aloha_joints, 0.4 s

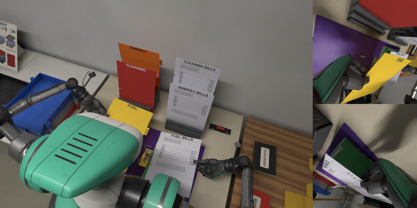R joints -1 64 5 100 119 -91 87, 375 -275 101, -16 99 3, -2 3 -100, 0, tips 14 41 124, 22 52 126, 3 51 124, -10 42 56, -20 37 56. L joints 88 80 -85 108 136 -72 71, 406 187 195, -42 -90 -10, -35 6 94, 0, tips 14 -42 124, 21 -52 125, 3 -51 124, -10 -40 61, -20 -37 56. Torso joints 201. Base. Camera -153 -252 1137, 59 20 -78, 35 -94 2
[1.537, 1.400, -1.480, 1.891, 2.372, -1.258, 1.247, 0.00, 0.014, -0.042, 0.124, 0.021, -0.052, 0.125, 0.003, -0.051, 0.124, -0.010, -0.040, 0.061, -0.020, -0.037, 0.056, -0.022, 1.120, 0.088, 1.744, 2.069, -1.587, 1.519, 0.00, 0.014, 0.041, 0.124, 0.022, 0.052, 0.126, 0.003, 0.051, 0.124, -0.010, 0.042, 0.056, -0.020, 0.037, 0.056, 0.201, 0.000, 0.000, 0.000]

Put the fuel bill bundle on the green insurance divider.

[1.536, 1.400, -1.480, 1.890, 2.374, -1.258, 1.246, 0.00, 0.019, -0.072, 0.109, 0.019, -0.035, 0.117, 0.005, -0.038, 0.117, -0.010, -0.040, 0.061, -0.019, -0.037, 0.056, -0.015, 1.115, 0.072, 1.732, 2.068, -1.591, 1.520, 0.00, 0.019, 0.071, 0.108, 0.019, 0.036, 0.118, 0.005, 0.038, 0.116, -0.010, 0.043, 0.056, -0.019, 0.037, 0.056, 0.202, 0.000, 0.000, 0.000]
